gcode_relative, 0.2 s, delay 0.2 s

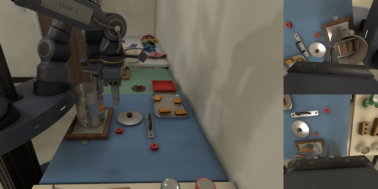R 467 -6 222, 0 0 -100, 34 -94 0, 14. L 335 115 182, 1 -1 -100, -100 1 -1, 3. Base. Camera 704 -469 502, -27 85 -45, 95 31 1

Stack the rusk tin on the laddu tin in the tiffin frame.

T2 G91 G1 X0.1 Y-0.8 Z0.0 A0.0 B0.0 C0.0 S13.7
